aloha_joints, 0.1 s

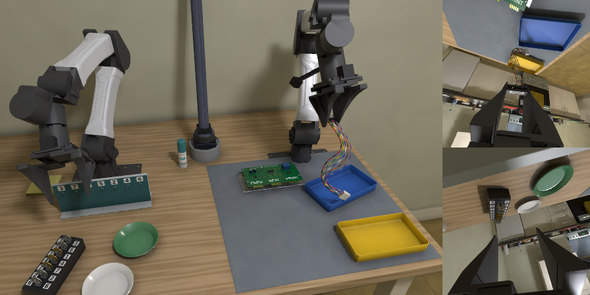R joints -18 -41 139 37 69 -12, 300 -322 133, 75 14 -65, -11 99 9, 75. L joints 12 -35 104 79 104 23, 232 286 236, 56 12 -82, -25 97 -3, 33. Camera 884 -56 650, -81 10 -58, 13 99 0
[0.217, -0.612, 1.813, 1.378, 1.808, 0.406, 0.45, -0.307, -0.724, 2.424, 0.640, 1.206, -0.215, 1.00]

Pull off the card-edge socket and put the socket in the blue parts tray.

[-0.030, -0.661, 1.807, 1.413, 1.665, 0.203, 0.31, -0.307, -0.724, 2.424, 0.640, 1.206, -0.215, 1.00]
